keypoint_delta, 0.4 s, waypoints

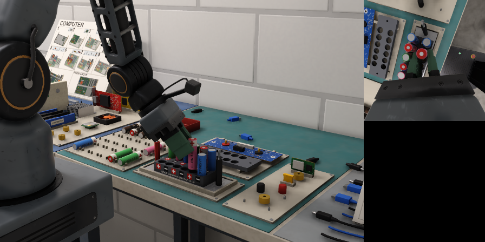R 5 331 898, 59 79 -16, -25 -1 -97, 16. Base. Camera 1213, 0 29 96, 100 1 0

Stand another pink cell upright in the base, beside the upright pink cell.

R503504501496500484504500514 B500500500
